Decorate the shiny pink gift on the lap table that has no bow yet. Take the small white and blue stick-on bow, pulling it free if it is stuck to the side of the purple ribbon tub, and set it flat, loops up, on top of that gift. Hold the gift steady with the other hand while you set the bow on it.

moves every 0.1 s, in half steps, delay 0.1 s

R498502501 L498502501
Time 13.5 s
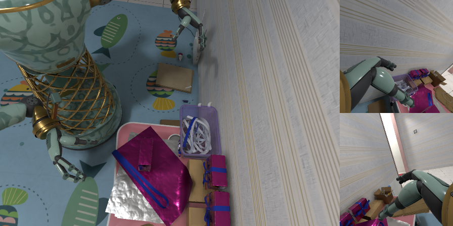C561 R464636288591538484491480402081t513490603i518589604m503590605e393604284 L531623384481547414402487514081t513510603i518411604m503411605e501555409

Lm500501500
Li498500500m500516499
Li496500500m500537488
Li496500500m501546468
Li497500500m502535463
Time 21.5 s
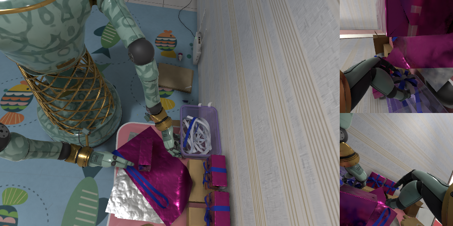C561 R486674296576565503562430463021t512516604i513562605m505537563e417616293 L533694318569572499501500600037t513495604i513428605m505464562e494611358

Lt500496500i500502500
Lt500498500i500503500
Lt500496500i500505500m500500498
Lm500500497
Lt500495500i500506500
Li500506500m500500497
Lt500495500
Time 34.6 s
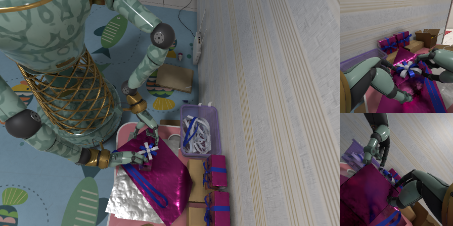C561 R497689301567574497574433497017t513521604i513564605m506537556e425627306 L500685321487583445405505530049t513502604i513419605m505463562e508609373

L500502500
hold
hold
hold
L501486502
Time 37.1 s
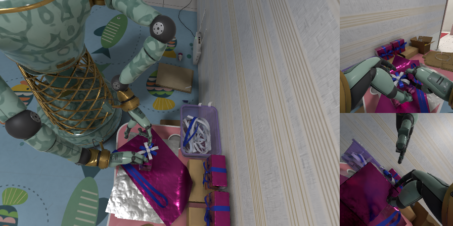C561 R497689301567574497574433498017t513521604i513564605m506537556e426627306 L494671316486583445405505531049t513502604i513419605m505463562e508600370

hold
hold
L498502501
Ri500497500 L499500503
Ri500499500 L501496504
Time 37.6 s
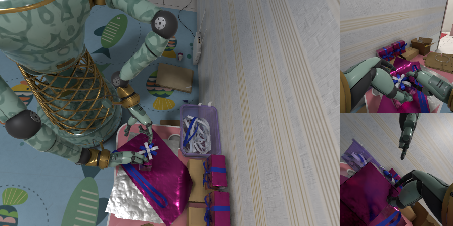C561 R497689301567574497574433498017t513521604i513564605m506537556e426627306 L494668317486583445405505531049t513502604i513419605m505463562e508597371

Rt500499500i500501500 L503492507
Rt500497500i500502500 L505488513
R497502499t500496500i500503500 L506484515
R489492498t500496500i500503500 L506482517
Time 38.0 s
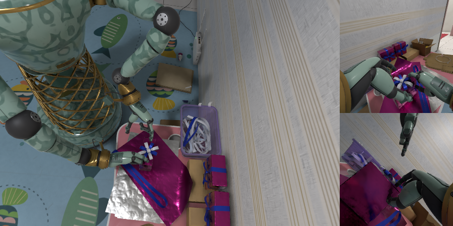C561 R497689301567574497574433497020t513519604i513567605m506537556e426627306 L495666319486583445405505531049t513502604i513419605m505463562e510596372

R481480496 L508480521
R477472496t500496501i501500500m500500502 L508476521
R474470495t500495501i500499500m500500504 L508476521
R471468492m499500504 L508478521
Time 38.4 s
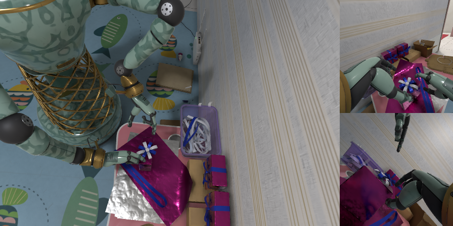C561 R493685301567574497574433497025t513515604i513568605m506537558e425621301 L497661323486583445405505531049t513502604i513419605m505463562e512591376

R467466491t500497500m499500503e478458465 L507480519
R463466493m500500502 L506484515e507484523
R460468492 L502488512e509488524
R467472493m500500501 L502490510e505488518
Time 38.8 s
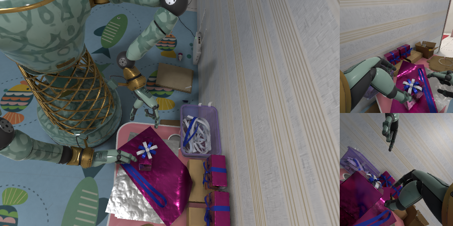C561 R485677299567574497574433497028t513512604i513568605m505537561e420613294 L499656326486583445405505531049t513502604i513419605m505463562e514587382

R474480495 L503492507
R486490497
hold
hold
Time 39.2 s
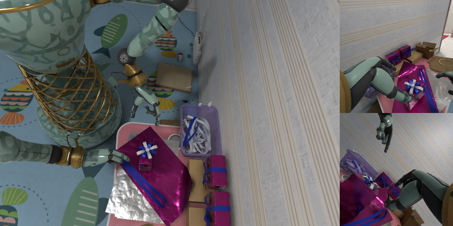C561 R481673298567574497574433497028t513511604i513568605m505537562e417607291 L499655328486583445405505531049t513502604i513419605m505463562e514586384

hold
hold
hold
R498504501
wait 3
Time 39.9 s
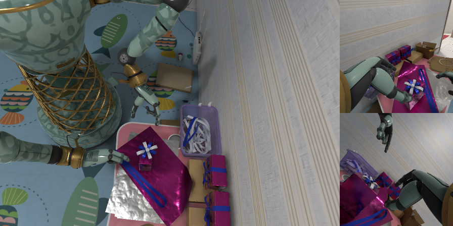C561 R481673298567574497574433497028t513511604i513568605m505537562e417608291 L499655327486583445405505531049t513502604i513419605m505463562e514586384

hold
hold
hold
hold
